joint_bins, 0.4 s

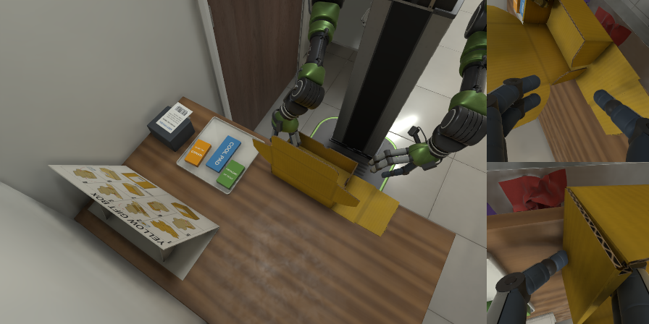R joints -18 -11 91 -35 -70 -57, 457 -145 30, 39 23 -89, -9 97 22, 3, tips 0 -7 144, 12 14 145, -12 13 146. L joints 6 -18 112 9 -86 -60, 424 148 139, 48 -62 -62, -36 51 -78, 61, tips 0 39 145, 12 -39 147, -12 -39 146. Torso joints 835. Base. Camera 930 103 979, -34 -32 -88, -55 83 -9

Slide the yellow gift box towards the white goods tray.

140 126 130 129 136 118 0 128 127 129 128 128 128 128 127 127 114 112 122 131 156 156 134 128 131 128 128 126 128 128 126 128 128 128 128 128
